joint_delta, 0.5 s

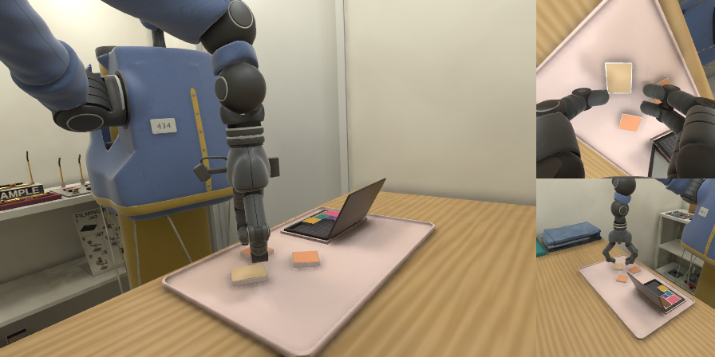R joints 120 26 -120 123 -62 14 30, 619 -67 47, -1 1 -100, -90 44 1, 48, tips 0 -36 159, 15 34 160, -15 34 160. Torso joints 540. Camera 1055 -328 260, -81 55 -18, 57 82 -7

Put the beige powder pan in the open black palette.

R493515485499500489445499t500500500i500499500m500500501
